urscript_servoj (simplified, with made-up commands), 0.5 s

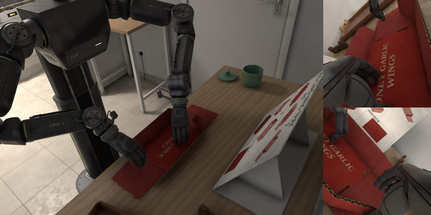R joints 44 54 -76 117 14 -56 66, 483 -160 41, 14 3 -99, 97 21 14, 48, tips 12 9 104, 18 69 106, 3 69 105, -10 70 102, -23 72 92. L joints 79 29 -115 90 64 -24 21, 515 34 15, 1 0 -100, -56 83 0, 51, tips 12 -8 105, 18 -73 106, 3 -70 105, -10 -70 102, -23 -72 92. Torso joints 798. Base. Camera 956 -490 682, -55 57 -61, 77 63 -10
right: servoj([0.7649, 0.9340, -1.3291, 2.0370, 0.2482, -0.9730, 1.1606])
right: rq_move(103)
right: set_thumb([0.012, 0.009, 0.104])
right: set_index([0.018, 0.069, 0.106])
right: set_middle([0.003, 0.069, 0.105])
right: set_ring([-0.010, 0.070, 0.102])
right: set_little([-0.023, 0.072, 0.092])
left: servoj([1.3705, 0.5115, -2.0015, 1.5646, 1.1116, -0.4209, 0.3743])
left: rq_move(94)
left: set_thumb([0.012, -0.008, 0.105])
left: set_index([0.018, -0.073, 0.106])
left: set_middle([0.003, -0.070, 0.105])
left: set_ring([-0.010, -0.070, 0.102])
left: set_little([-0.023, -0.072, 0.092])
set_torso([0.798])
set_base([0.000, 0.000, 0.0000])

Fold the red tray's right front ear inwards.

right: servoj([0.8187, 0.8790, -1.3354, 1.9783, 0.3180, -0.9492, 1.0838])
right: rq_move(110)
right: set_thumb([0.013, 0.010, 0.104])
right: set_middle([0.004, 0.069, 0.105])
left: servoj([1.3424, 0.5011, -2.0075, 1.5328, 1.1027, -0.4031, 0.3744])
left: rq_move(153)
left: set_thumb([0.014, -0.024, 0.103])
left: set_index([0.018, -0.063, 0.105])
left: set_middle([0.003, -0.066, 0.105])
set_torso([0.797])
set_base([0.000, 0.000, 0.0005])
